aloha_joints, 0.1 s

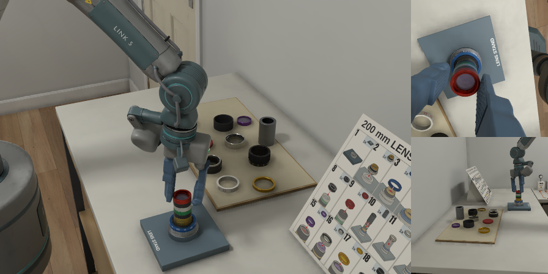R joints 36 27 109 0 51 -92, 423 -281 122, -10 7 -99, -83 55 12, 41. Torso joints 163. Base. Camera 172 -1038 757, 33 78 -53, 92 -40 0
[0.623, 0.476, 1.897, 0.004, 0.888, -1.609, 0.46, 0.163, 0.000, 0.000, 0.000]

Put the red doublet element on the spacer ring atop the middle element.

[0.621, 0.472, 1.900, 0.004, 0.888, -1.608, 0.57, 0.163, 0.000, 0.000, 0.000]
